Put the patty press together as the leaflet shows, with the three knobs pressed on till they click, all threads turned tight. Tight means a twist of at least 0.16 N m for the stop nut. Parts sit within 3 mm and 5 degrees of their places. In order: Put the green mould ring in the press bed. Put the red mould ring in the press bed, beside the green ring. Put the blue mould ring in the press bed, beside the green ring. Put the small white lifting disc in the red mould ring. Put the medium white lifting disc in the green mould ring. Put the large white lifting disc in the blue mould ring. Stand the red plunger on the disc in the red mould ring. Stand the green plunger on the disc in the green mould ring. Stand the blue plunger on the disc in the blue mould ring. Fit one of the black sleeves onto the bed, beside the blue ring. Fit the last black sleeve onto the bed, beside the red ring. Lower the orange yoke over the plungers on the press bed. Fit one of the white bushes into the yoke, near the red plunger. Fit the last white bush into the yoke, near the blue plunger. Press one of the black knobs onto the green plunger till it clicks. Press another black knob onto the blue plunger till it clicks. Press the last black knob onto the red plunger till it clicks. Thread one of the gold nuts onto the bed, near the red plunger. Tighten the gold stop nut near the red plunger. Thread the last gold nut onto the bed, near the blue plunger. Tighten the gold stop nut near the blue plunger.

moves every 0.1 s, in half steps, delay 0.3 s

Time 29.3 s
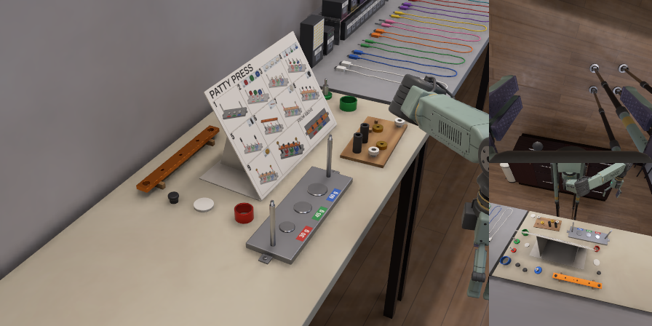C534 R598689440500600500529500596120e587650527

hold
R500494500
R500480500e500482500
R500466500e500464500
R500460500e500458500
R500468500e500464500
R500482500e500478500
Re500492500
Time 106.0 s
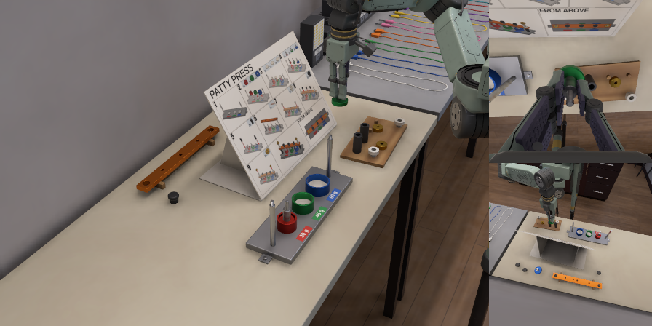C534 R557676590500600501556499583016e629637639

R457488400497498501500e400492453
R452492400498498499500e398496446
R452492402e401500441
R450494402499498502500e408498433
R449496403499498502500e407510428
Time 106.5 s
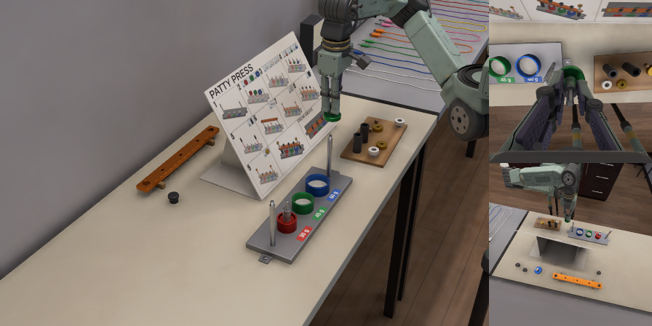C534 R548671564500600500555500584016e602636631

R450506406499498502500e416514429
R453522411
R460548425499498502500
R467572440
R479590464
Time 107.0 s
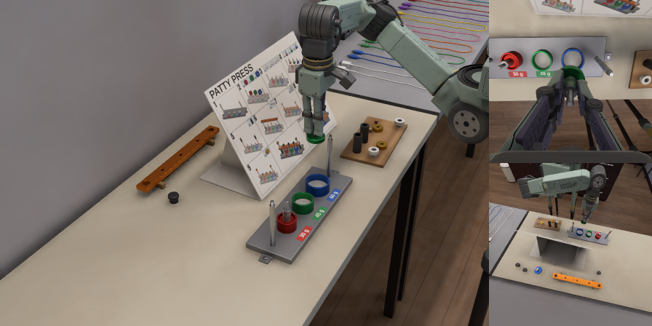C534 R536670540501600501554499584016e577637612

R490594486
R496578499497498501500
R499554502
R499526502
hold
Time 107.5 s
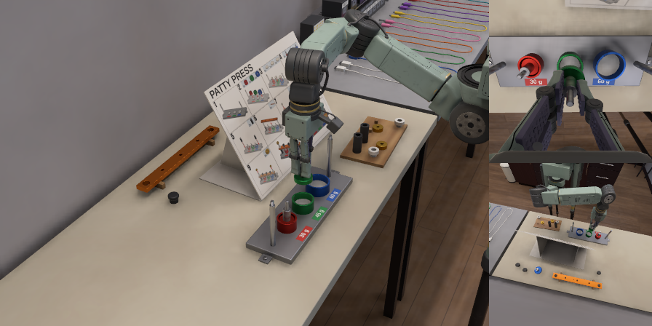C534 R527689523500600501553499585016e566643603

hold
hold
R502500501
R502502501
R502512501
R502522501
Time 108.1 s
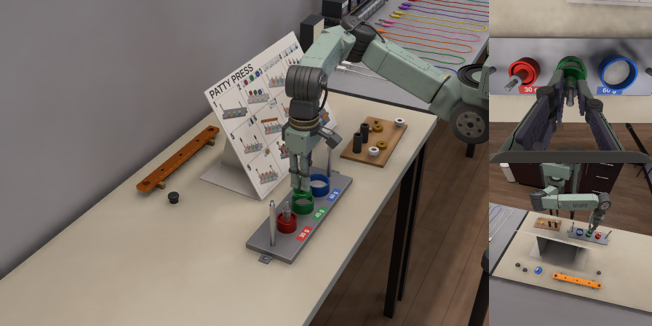C534 R527697524500600500552500585016e566647605

R500526500
R500524500
R500522500
R500518500
R500510500
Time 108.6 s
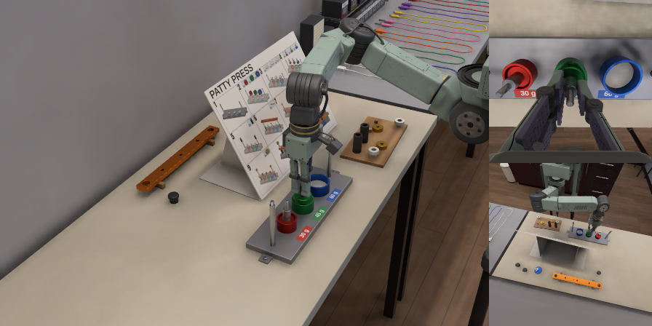C534 R528701524500600500552500585016e565649606

hold
hold
R500500500500500500510
R500500500500500500508
hold
hold
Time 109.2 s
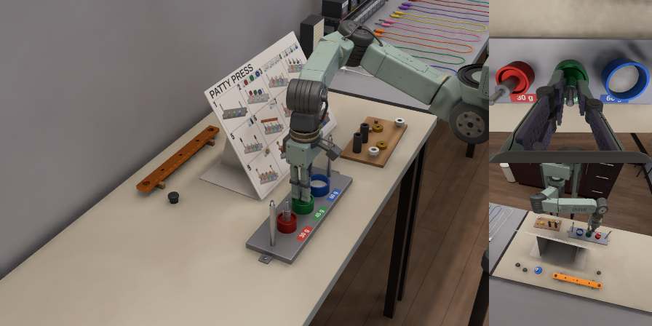C534 R528705524500600500552500585016e565650606

R500498500
R500482500
R500464500
R500444500
R500434504503500499511
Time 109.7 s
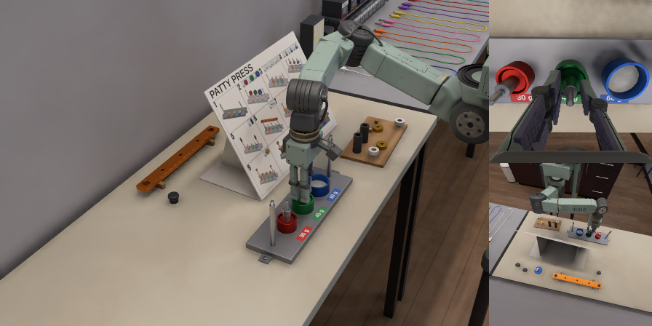C534 R528704524500600500552500585024e565650606

R496428522
R492428542500500500500
R489440562
R489462569
R489486556
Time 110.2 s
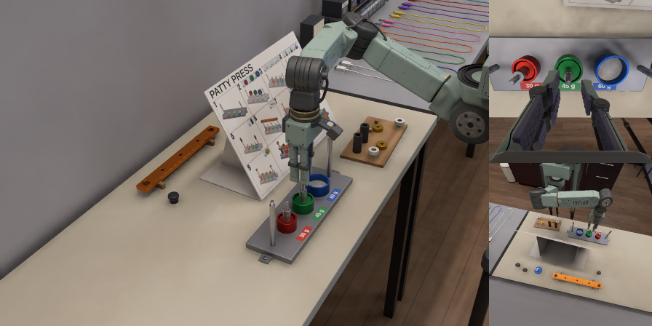C534 R527690525500600501552499585031e567644605

R493504534
R496508516
hold
hold
hold
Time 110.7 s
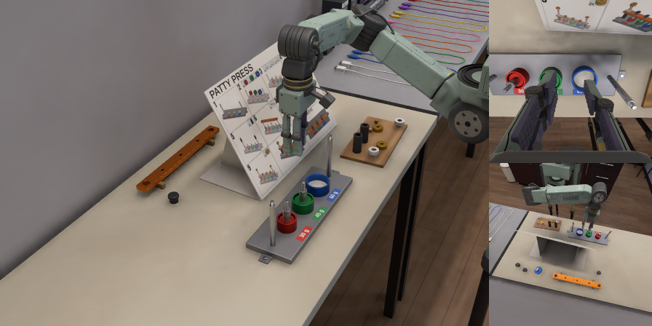C534 R525681539500600500552500585035e573643613

B500498500
B502493500
B505486500
R501500503 B508479500
B510471500
B511467500
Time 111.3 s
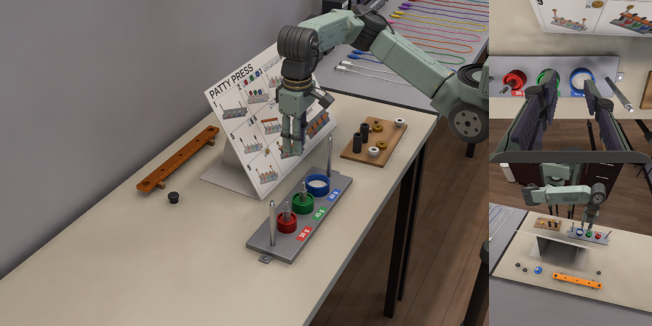C534 R525682540500600500552500585035e574643614

B513463500
B514460500
B514460500
B514461500
B513463500
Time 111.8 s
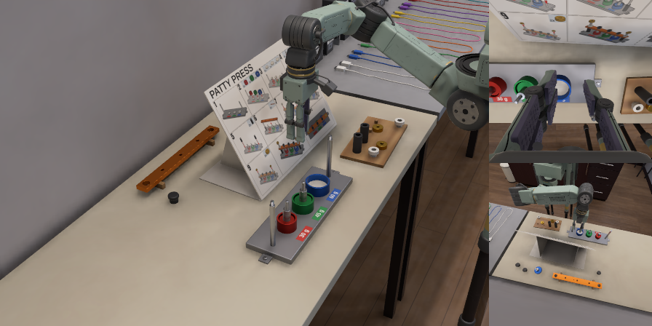C534 R528682555500600500552500585035e577643630

B511468500
B510473500
B508479500
B505486500
B502494500
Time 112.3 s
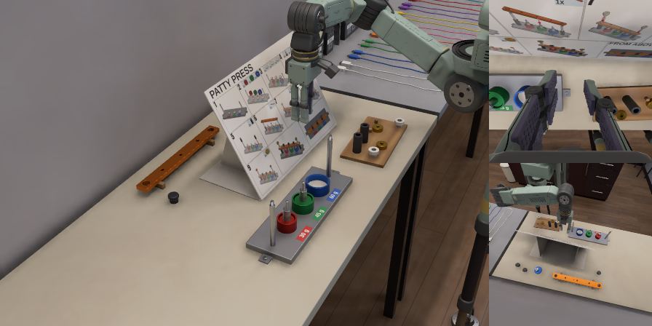C534 R533682578500600500552500585035e582643651

hold
hold
hold
hold
hold
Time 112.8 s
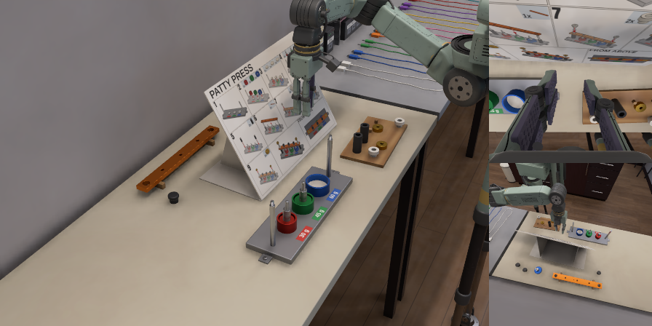C534 R534682585500600500552500585035e583643657

R496480505499500502500
R489458513498500506500
R477434527496500509500
R467422541494500515500
R460414549493500519500
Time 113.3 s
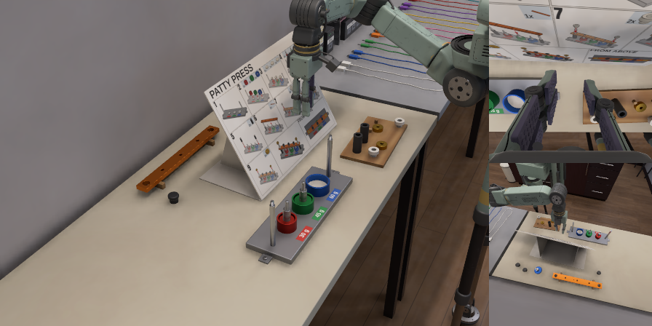C534 R534680585499600500552500585035e583643657

R457412552492500521500
R457418552493500519500
R457422552493500519500
R460434549494500515500
R458446548498500510500
